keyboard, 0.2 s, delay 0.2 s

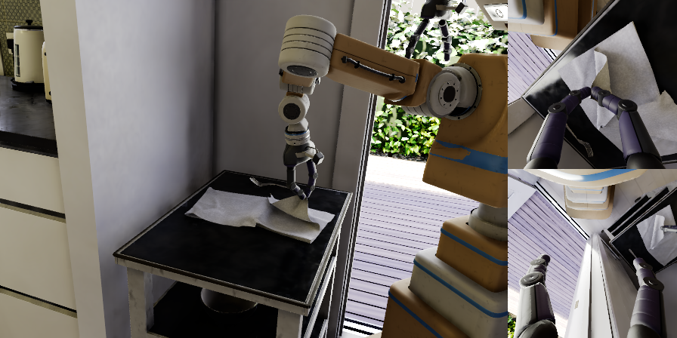R 481 73 1172, 0 100 0, -91 0 -42, 126, tips 0 -74 146, 0 74 147. L 150 419 990, 19 98 10, -81 22 -54, 0, tips 0 6 147, 0 -9 149. Camera 1182, 2 34 94, 100 -5 0

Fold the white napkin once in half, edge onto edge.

L> d24 f14 w12 k2 e5 j3
